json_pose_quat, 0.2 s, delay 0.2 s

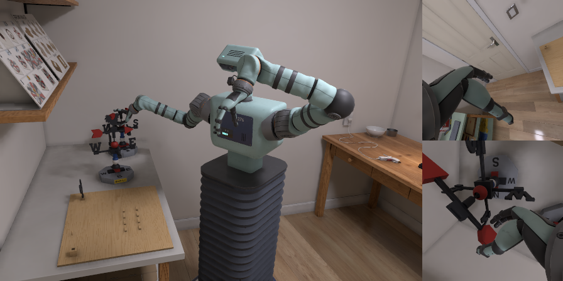R 107 -832 258, 53 -85 -2, 2 4 -100, 56, tips 13 5 104, 18 73 105, 3 73 105. L 422 199 501, 0 0 -100, -100 0 0, 81, tips 13 10 103, 18 -89 104, 3 -90 105. Base. Camera 1205 761 807, -74 -58 -34, -63 77 4
{"right": {"position": [0.107, -0.832, 0.258], "rotation": [0.204, -0.186, 0.691, -0.668], "gripper": 0.056, "thumb": [0.013, 0.005, 0.104], "index": [0.018, 0.073, 0.105], "middle": [0.003, 0.073, 0.105]}, "left": {"position": [0.422, 0.199, 0.501], "rotation": [0.001, 0.708, -0.707, -0.002], "gripper": 0.081, "thumb": [0.013, 0.010, 0.103], "index": [0.018, -0.089, 0.104], "middle": [0.003, -0.090, 0.105]}, "base": [0.000, 0.000, 0.000]}

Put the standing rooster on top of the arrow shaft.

{"right": {"position": [0.129, -0.791, 0.285]}, "left": {"position": [0.421, 0.200, 0.501], "rotation": [0.002, 0.708, -0.707, -0.001]}}
